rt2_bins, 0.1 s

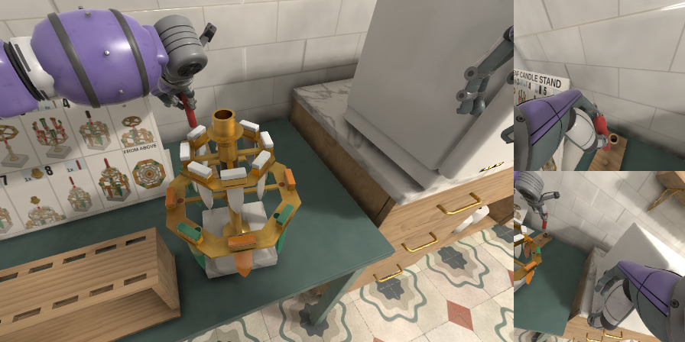R 459 -221 1074, 0 0 -100, 97 25 0, 41, tips 15 19 124, 23 75 125, 7 75 126, -10 40 66. L 689 263 924, 41 -12 -90, -28 -96 0, 13, tips 15 -31 124, 24 -60 126, 6 -59 125, -10 -41 57. Base. Camera 192 12 1217, 70 10 -71, 14 -99 0

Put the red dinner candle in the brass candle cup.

0 128 128 128 128 128 128 146 128 128 128 128 128 128 128 128 128 128 128 128 118 121 141 128 128 114 254 128 128 128 128 128 128 128 128 128 128 128 128 128 128 128
